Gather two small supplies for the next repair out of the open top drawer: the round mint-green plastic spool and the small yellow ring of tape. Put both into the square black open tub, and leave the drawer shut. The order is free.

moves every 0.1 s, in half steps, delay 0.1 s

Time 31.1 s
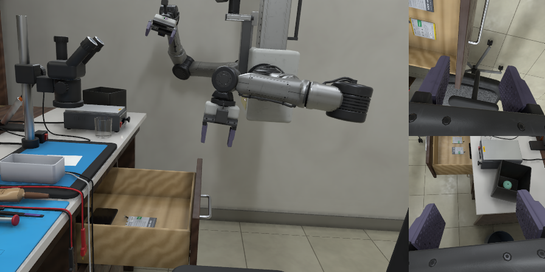C516 R450506645487556418403475498094e473544731 L516580496490599493599510499066e604538488

L562588471e562510541
L550596477e543508531
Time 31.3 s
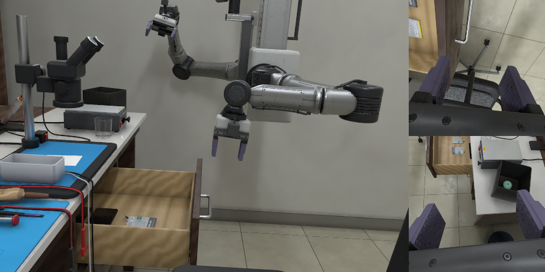C516 R450506645487556418403475498094e473544731 L523589493490599493599510499066e611539493

Re499502497 L531602485e518514513
Re499502497 L514608493e495520498
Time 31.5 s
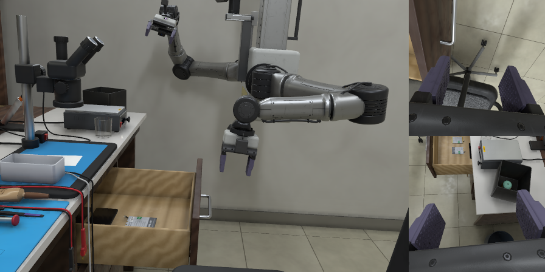C516 R450506645487557419403475498094e473544730 L528600491490599493599510499066e614540495

L503610497e482524487
L498608499e475528482
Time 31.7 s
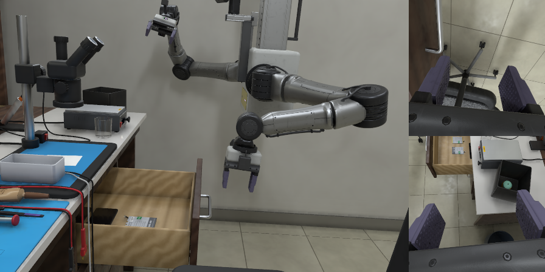C516 R450506645487556418403475498094e473544730 L529609490490599493599510499066e613542494

L497596501e472526480
L493576501e467524481
